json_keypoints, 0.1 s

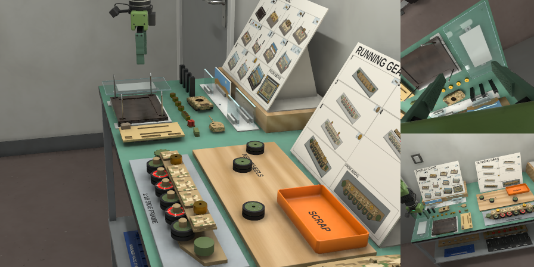R 830 178 128, 0 0 -100, 23 97 0, 104. Base. Camera 561 -1501 580, 24 89 -39, 97 -26 0
{"arm": {"points": [829.8, 177.6, 247.6, 815.7, 117.3, 127.6, 844.4, 237.9, 127.6]}, "base": [0.0, 0.0, 0.000]}

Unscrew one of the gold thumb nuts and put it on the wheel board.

{"arm": {"points": [828.2, 171.9, 266.6, 804.9, 114.5, 146.6, 852.1, 229.1, 146.6]}}
